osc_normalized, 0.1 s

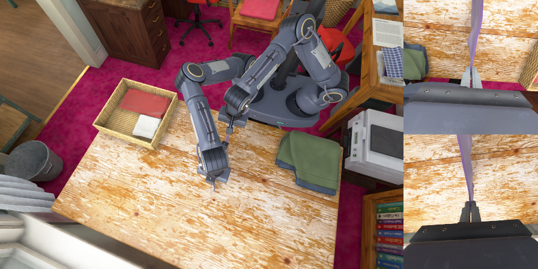R 585 -177 1050, 1 -1 -100, 3 100 -1, 3. L 354 -169 1053, 0 0 -100, -2 -100 0, 3. Base. Camera 750 -135 1837, -38 -17 -91, -33 94 -4

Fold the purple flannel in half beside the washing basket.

[-0.008, -0.004, 0.002, 0.008, -0.008, 0.005, 1.00, -0.010, -0.012, 0.003, 0.001, -0.002, 0.015, 1.00, 0.000, 0.000, 0.000]
